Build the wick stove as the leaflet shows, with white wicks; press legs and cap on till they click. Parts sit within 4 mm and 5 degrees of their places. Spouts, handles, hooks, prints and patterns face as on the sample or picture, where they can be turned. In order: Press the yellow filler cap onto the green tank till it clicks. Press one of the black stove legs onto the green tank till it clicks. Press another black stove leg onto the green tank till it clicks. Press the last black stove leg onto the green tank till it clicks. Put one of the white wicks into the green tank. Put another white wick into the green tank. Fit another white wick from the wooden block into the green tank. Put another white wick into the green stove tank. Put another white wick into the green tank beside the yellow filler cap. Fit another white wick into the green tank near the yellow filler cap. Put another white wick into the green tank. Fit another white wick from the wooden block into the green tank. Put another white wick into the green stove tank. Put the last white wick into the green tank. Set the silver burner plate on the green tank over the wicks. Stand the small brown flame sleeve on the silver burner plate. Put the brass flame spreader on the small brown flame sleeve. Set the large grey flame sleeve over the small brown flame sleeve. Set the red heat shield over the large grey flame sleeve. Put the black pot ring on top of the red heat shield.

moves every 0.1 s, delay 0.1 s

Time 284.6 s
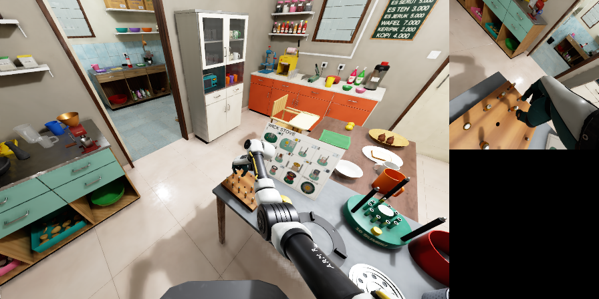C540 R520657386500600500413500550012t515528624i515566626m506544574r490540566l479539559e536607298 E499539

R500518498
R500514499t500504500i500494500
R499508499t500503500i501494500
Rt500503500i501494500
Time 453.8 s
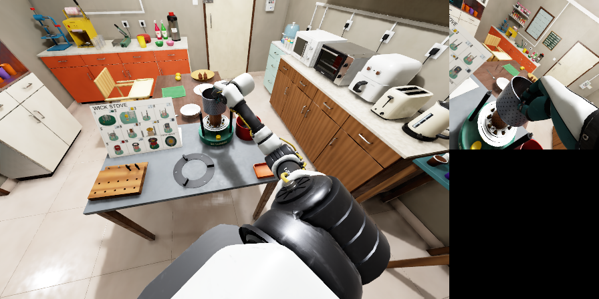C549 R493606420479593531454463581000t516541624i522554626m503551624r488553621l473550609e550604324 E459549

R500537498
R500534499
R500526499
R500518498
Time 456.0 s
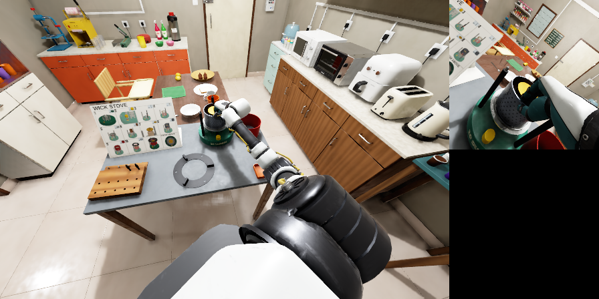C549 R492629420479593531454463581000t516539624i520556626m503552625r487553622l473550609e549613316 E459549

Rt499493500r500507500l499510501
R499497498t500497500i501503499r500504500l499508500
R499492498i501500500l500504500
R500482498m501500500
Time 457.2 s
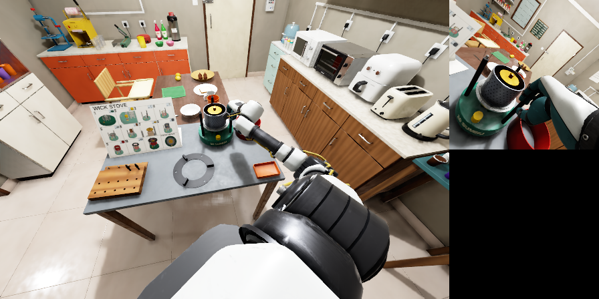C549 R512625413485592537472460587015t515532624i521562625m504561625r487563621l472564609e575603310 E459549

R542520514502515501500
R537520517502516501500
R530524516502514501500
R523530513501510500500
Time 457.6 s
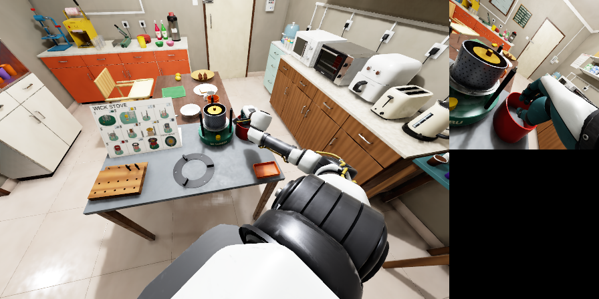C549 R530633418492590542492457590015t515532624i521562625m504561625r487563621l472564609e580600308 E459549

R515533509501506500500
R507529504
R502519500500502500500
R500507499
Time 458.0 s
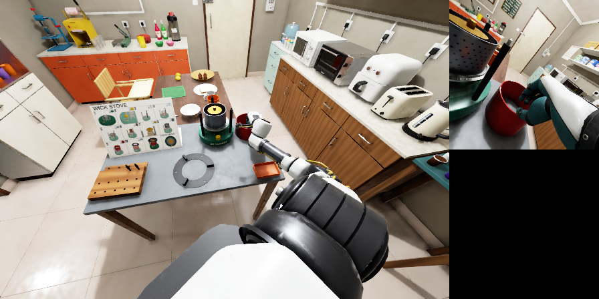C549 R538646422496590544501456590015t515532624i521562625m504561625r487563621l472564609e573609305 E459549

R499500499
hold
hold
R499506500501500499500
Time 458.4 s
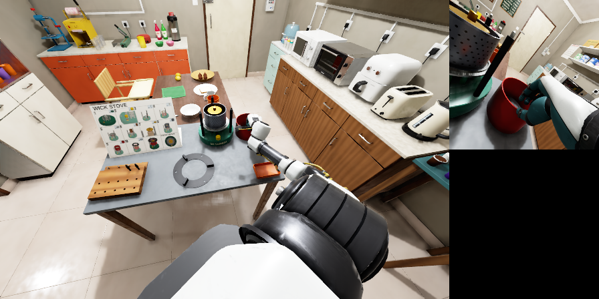C549 R538648422496590544502456590015t515532624i521562625m504561625r487563621l472564609e571610305 E459549

R499513500t500504500i500495500m500496500r500495500l500495500
R500516500
R500511500i500494500m500496501r500495500l500495500
R499505499t500503500i500494499m500495500r500495500l500495500
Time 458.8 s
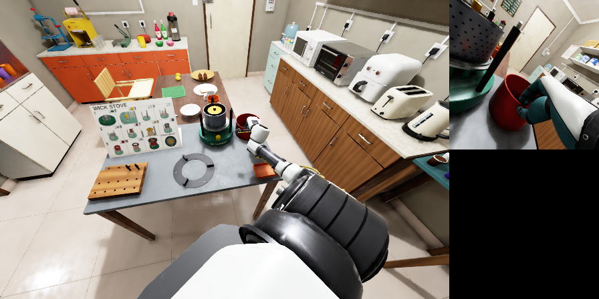C549 R538654422497590544501456590008t515535624i521558626m504558625r487558621l472560609e569613304 E459549

R499501499t500503501i500494500m500495500r500495500l500495500
Ri500496500m500494500r500495500l500495500
Rt501509497i499495498m500498499r500498499l500495500
Rt504530484i498484491m500493495r501495498
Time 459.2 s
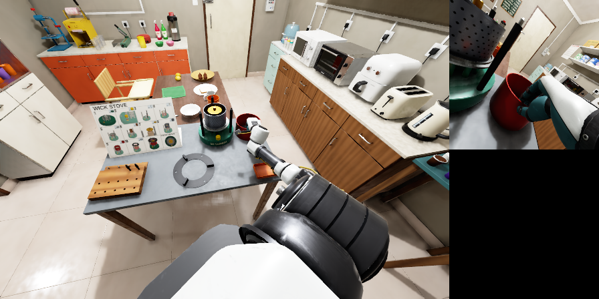C549 R538655423497590544501456590002t515537625i521554626m504552626r487555622l472554609e567614304 E459549

Rt507546467i498474484m501489492r501492497
Rt508548463i499471482m501487491r501491496
Rt507544467i500468481m501485491r501491496l501498500
Rt505542469i499467480m500484491r502490495
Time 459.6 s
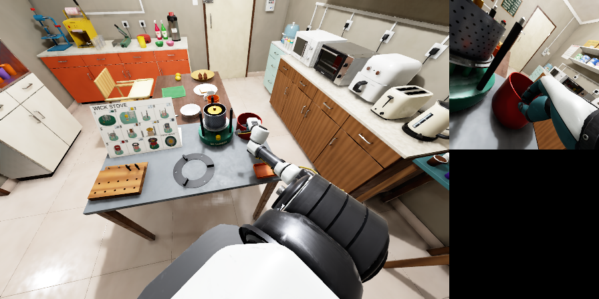C549 R538655423497590544501456590000t518544621i520555625m505553624r487554622l472551609e567614304 E459549

hold
Rr502491496
R500494499
R500483499500499500500
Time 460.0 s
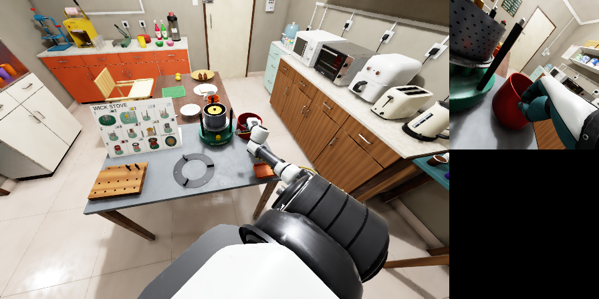C549 R538655423497590544501456590000t518544621i520555625m503552624r488553621l472549609e567614304 E459549

R499469499500498500500
R499457499500498500500
R498451499500497500500t503542469i498466479m502487492l500501500
R498450499501497500500
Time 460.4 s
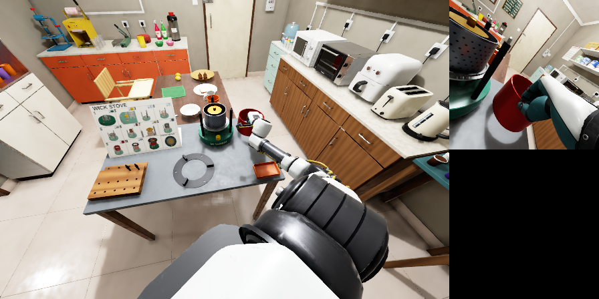C549 R538642422496590544499456590000t519544622i520555625m503551624r488551621l473549609e574608306 E459549

R496452501501497500500
R494452504t502541469
R489452509500497500500
R485453512500495500500
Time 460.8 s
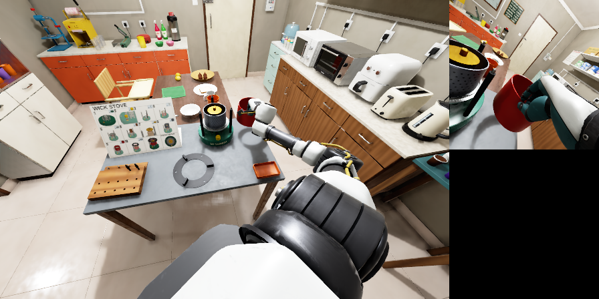C549 R536623424494590544496456590000t519544622i520555625m502550624r488550621l472550609e583593311 E459549

R480454517501494500500t501541470
R476456522501493500500
R471459524501492500500
R467460523501491499500
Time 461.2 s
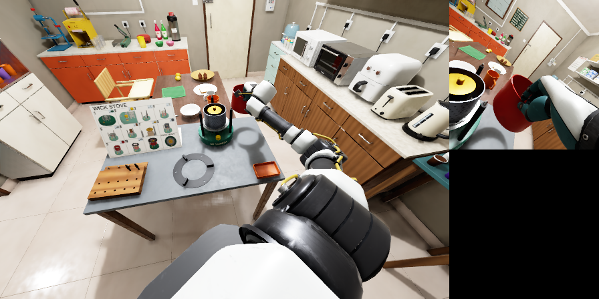C549 R528606432490590542488457589000t519544622i520555625m502550624r488550621l472550609e575593319 E459549

R465459517502491499500t500541470m503487492l500499500
R464457508502491500500
R466455496501491500500
R469455483501491500500t499541471i498465479m501488493
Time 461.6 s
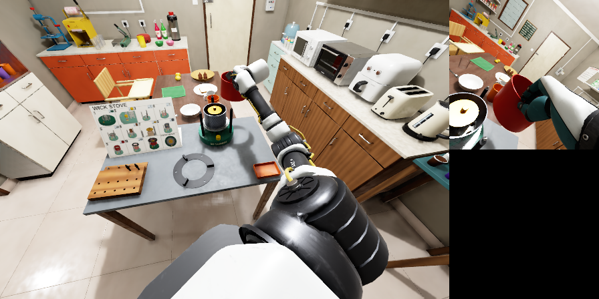C549 R514591438485590541476456587000t519544622i520555625m505551624r488550621l472550609e555595329 E459549

R472459472502491500500
R474464465501490500500
R476477462500490500500t498541471i498465478m504487492l501500500
R477495463500491500500
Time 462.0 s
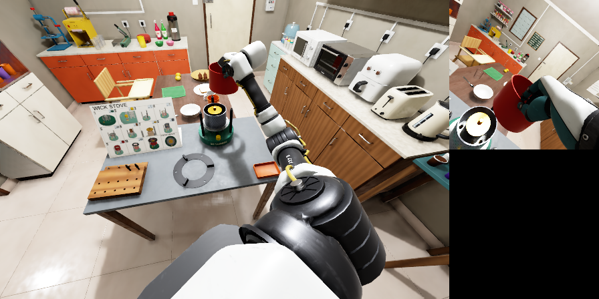C549 R502575427480590539465456582000t519544622i520555626m502550624r488550621l472550609e550592332 E459549

R482517471501493500500
R489533483500495501500
R496536492500496501500
R499531497
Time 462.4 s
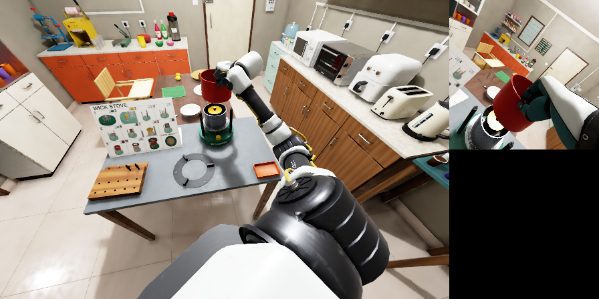C549 R496584418476590537458456579000t518544622i520555626m502550624r488550621l472550609e556596328 E459549

R499519498501499500500
hold
R499499498
hold
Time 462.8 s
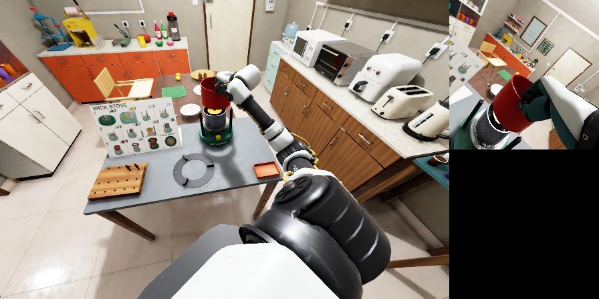C549 R495592417475590537456456578000t518544622i520555626m502550624r488550621l472550609e559599324 E459549

hold
R495500496501500498500
R490502494502500496500
R489508494502499496500
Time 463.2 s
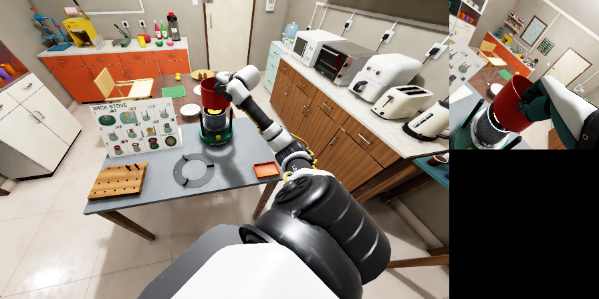C549 R494592417477590537456456578000t518544622i520555626m502550624r488550621l472550609e558600324 E459549

R492514495501500497500
R497525497
R499532498501500500500i497464477m503487492r500495497l501499499
R500536498
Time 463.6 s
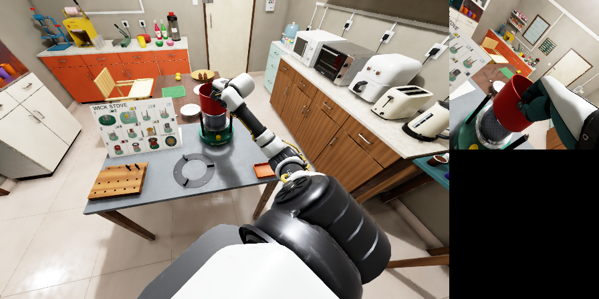C549 R492601416480590538454457578000t518544622i520555626m502550624r488550621l472550609e553605322 E459549

R500536498
R500534498
R500531498i497465477m502488493l500499500
R499524498
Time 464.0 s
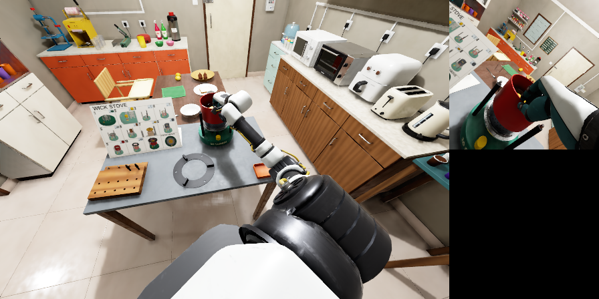C549 R492616416480590538454457578000t518544622i521555626m503550624r487550621l473550609e554611316 E459549

R500517499
R500507499
hold
hold
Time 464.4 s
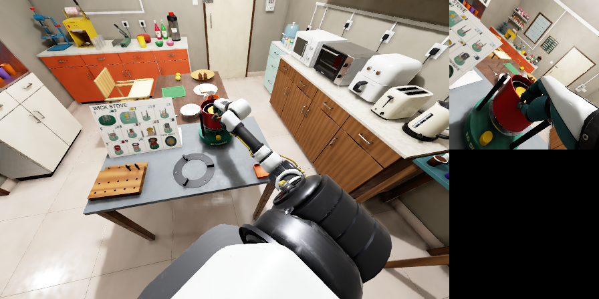C549 R492623416480590538454457577000t518544622i521555626m503551624r487551621l473549609e553614313 E459549

R499501498
R499505499501500500500
R500507499l499500500
R500505499
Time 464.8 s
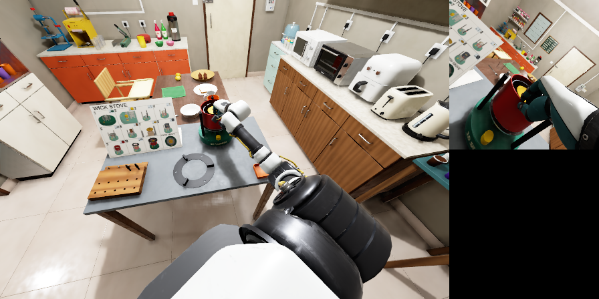C549 R492625416480590538454457577000t518544622i521555626m503551624r487551621l472549609e553614313 E459549

R500503498
hold
hold
hold
R500498499
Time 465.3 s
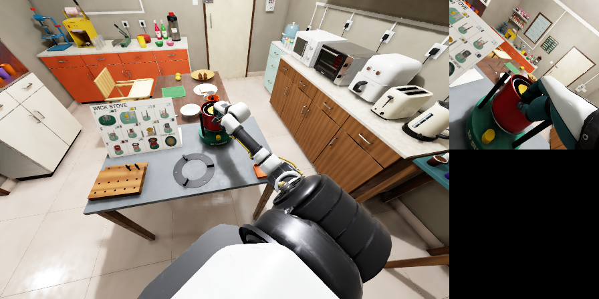C549 R492626416480590539454457577000t518544622i521555626m503551624r487551621l472549609e552615312 E459549

hold
R500497499t497523488i499480491m501494497r501497499
R500495499t501500500i500499500m500499500r500499500
R500494499t500498500i501502500m500502500r500502500l500502500
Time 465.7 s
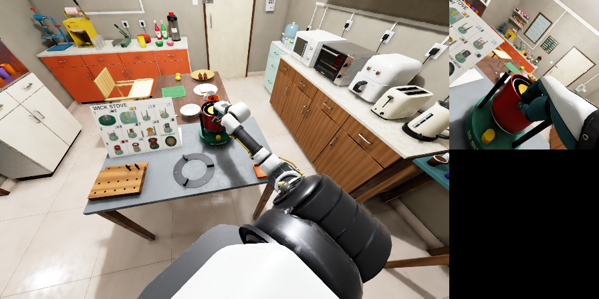C549 R492626416480590539454457577000t518544622i520555626m503551624r487551621l472549609e552615312 E459549

Rt500496500i501504500m500504500r500504500l499505500
Rt498494500i501505499m500509499r500507500l499511501
Rt497493501i500504499m501508500r500508500l500511500
Rt497494502i500501500m501505501l501508500
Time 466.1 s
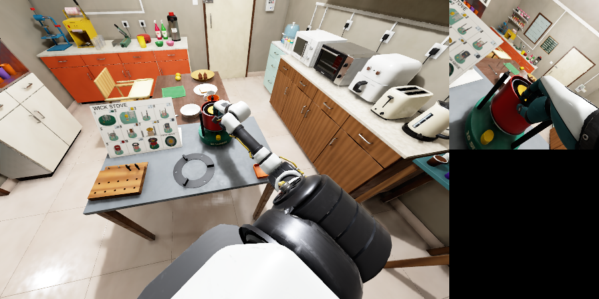C549 R492625416480590539454456577004t518539622i521559626m503555624r487555621l471554609e553615313 E459549

Rt498497502l501504500
hold
hold
hold
R499487498r500500501
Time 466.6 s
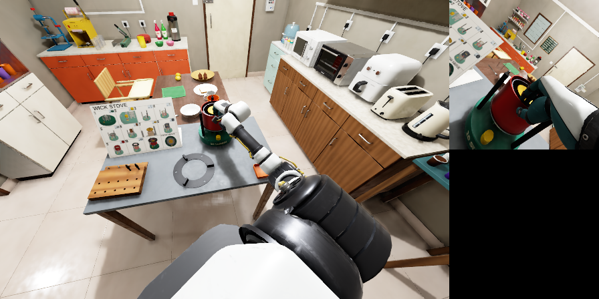C549 R492625416480590539454456577012t516533625i521561626m504560625r487560621l472563609e553615313 E459549

R499476498
R499470498
R500473499
R500482499
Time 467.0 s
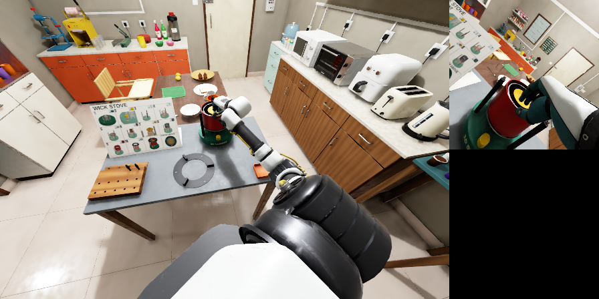C549 R492619416480590539454456577012t516533625i521560626m504560625r487561622l472563609e554612315 E459549

hold
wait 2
Rt499499500i500502500
Rt499489502i500513503m501493494r501496497l501499500
Rt499473502i497529502m502482476r502483483l504489494
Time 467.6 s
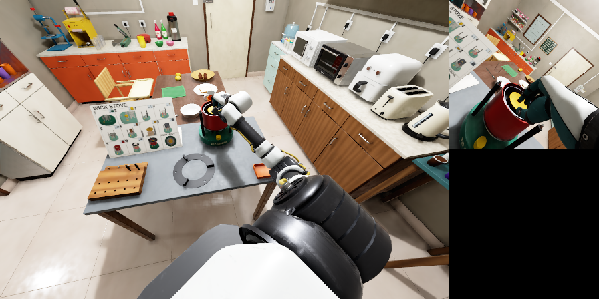C549 R492614416480590539454456577012t515533625i521561626m504560625r487561622l472563609e554611316 E459549

Rt500462499i495538498m502483459r503477462l507479478
Rt501465496i495532495m502492459r502485452l506477460
Rt501478496m501500476r501497463l503489461
Rt500490498m500500491
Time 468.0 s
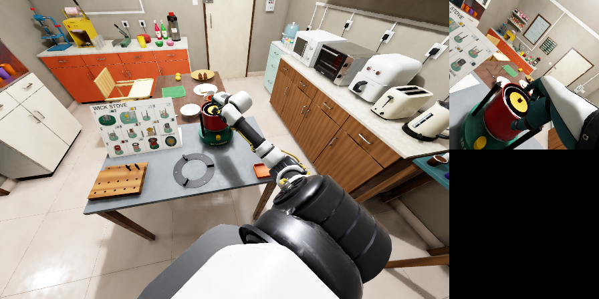C549 R492614416480590539454456577057t515498625i516599626m506542585r490537585l479541587e554611316 E459549

Rm500501496l499502491
Rr500500498l500500496
Rt500503501i500498501r500500499l500500497
R498501495499498499500t500512501i500482502
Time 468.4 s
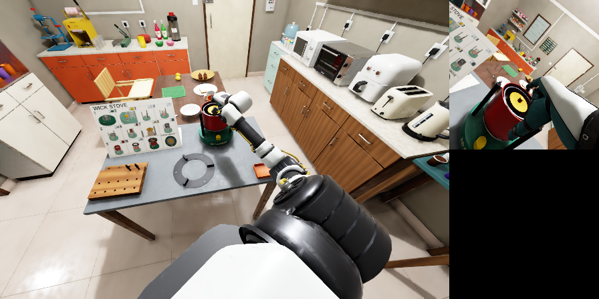C549 R492615416480590539454456577072t515488623i515606624m506543575r490540567l478539562e554611316 E459549

R497505490499494498500t500511501
R496511484498489496500t500513500
R495517478497485494500t500511500i500490500
R494520474497482494500t500512500i500496500
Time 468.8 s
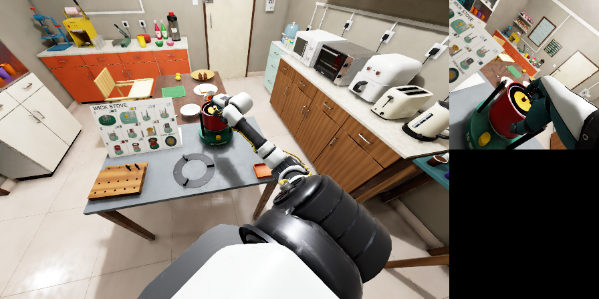C549 R491617413480591536446459574051t515500624i515588626m506544574r490540566l479539560e557611315 E459549

R494521473497481494500t500506500i500496500
R494522472496481493500t500505500i500498500
R493522472496481493500t500505500i500495500l500500499
R493522473496481493500t501518498i501482497m500500497r500501498l500500497
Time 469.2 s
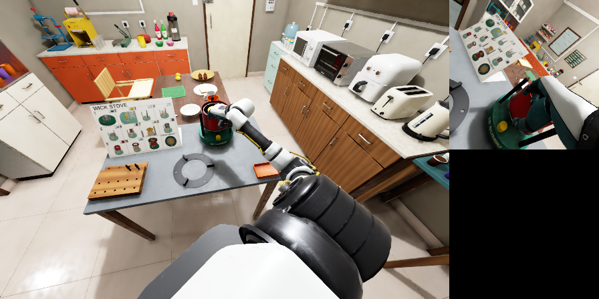C549 R489627402480594526426468559038t515510624i515583626m506544574r490540566l479539560e562609313 E459549

R493521473496480493500t500507499i500493499m500500499r500500499l500500499
R493521473496481494500t500496500i500505500m500500501r500500501
R492522473496481494500i499511501m500500502
R492522473496481493500r500500501l501500501
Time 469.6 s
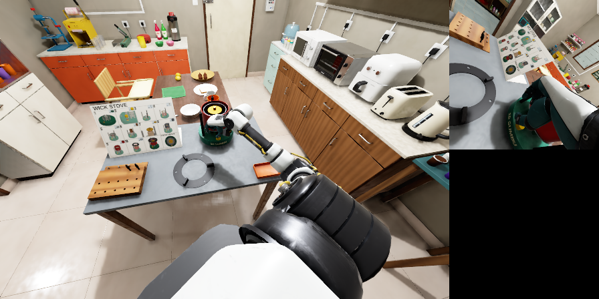C549 R486636391484597516410479538024t515519624i516574625m506544573r490540565l478539559e562610312 E459549

R492521474497481493500
R494518477497481493500
R495513483496481493500
R496511487496482494500
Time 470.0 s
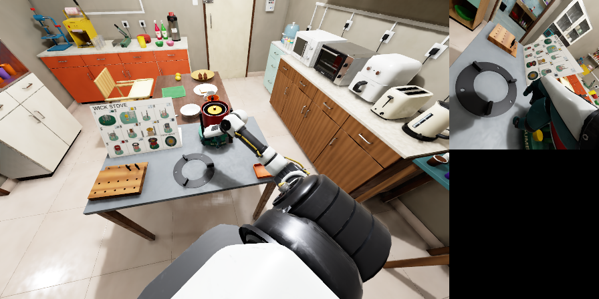C549 R483646380490599508401489513035t515512624i515581625m506544574r490540566l479539560e557614311 E459549

R496513487496484494500
R496523485497487495500
R495533483498490496500
R496537485499494497500
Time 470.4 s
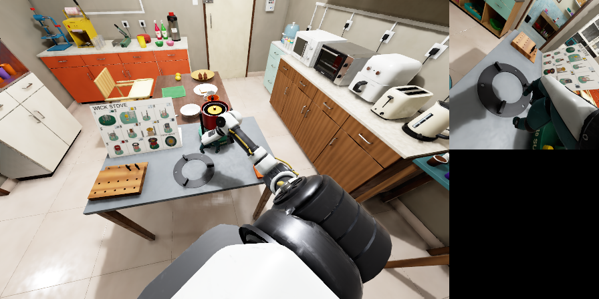C549 R482653375497600501401497490036t515512624i515581625m506544574r490540566l479539560e548617312 E459549

R498532490500496498500
R499520496500497499500
R500508499
hold
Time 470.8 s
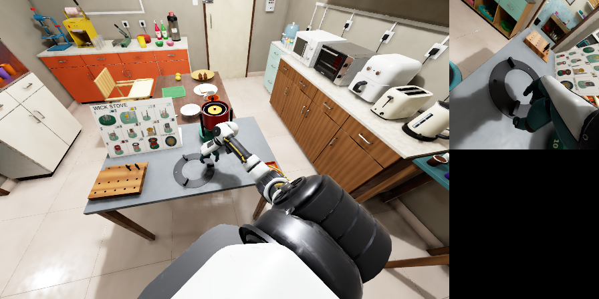C549 R481666371500600500402500482036t515512624i515581625m506544574r490540566l479539560e542621308 E459549

hold
R500500499
R500508499
R500517498t500506500i500495500
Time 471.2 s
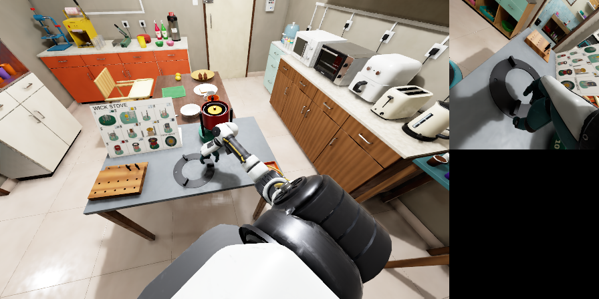C549 R481667371500600500402500482036t515512624i515581625m506544574r490540566l479539560e542621308 E459549

R499518498
R499515499i500495500
R500508499t500504500i500496500
R500502499t500503500i500496500
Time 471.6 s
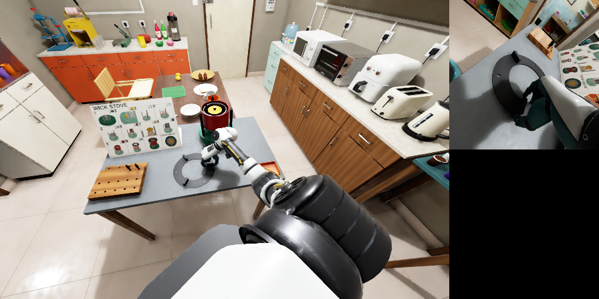C549 R481675371500600500402500482028t515517624i515576625m506544574r490540566l479539560e540622307 E459549

Rt500503500i500496500
Rt500504500i500496500
Rt500499500i500496500
Ri500496500
Rt500504499
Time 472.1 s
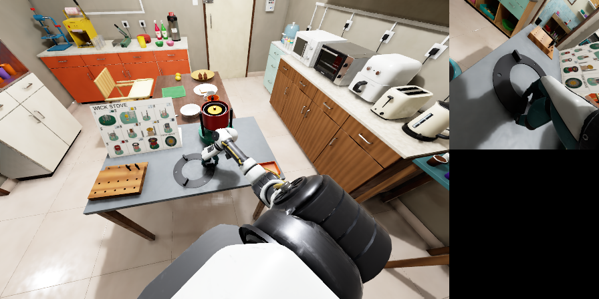C549 R481675371500600500402500482024t515518624i515571625m506544574r490540566l479539560e539622307 E459549

Rt500514498i501489498m500500498r500500498l500500498
Rt501522495i502481494m500500497r500500497
Rt502524494i503479493m500500497l501500497
Rt502524494i503477493m500500497r500500497
R501494499500500503500m500500497r500500497l501500497
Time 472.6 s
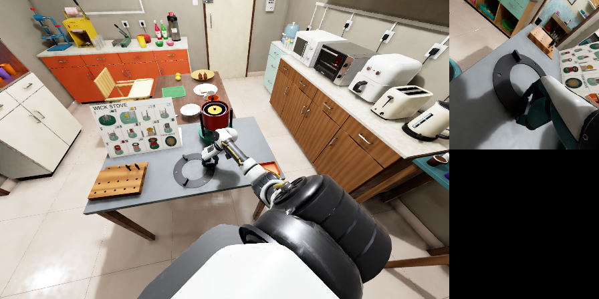C549 R481675371500600500402500482020t515521624i515569625m506544571r490540564l479539557e539622307 E459549

R502486499499500509500i503478493m500500497r500500497
R502479500498501512500m500500497r500500497l500500498
R502473500498503511500i504477493m500500497r500500497l500500498
R501463499499506508500
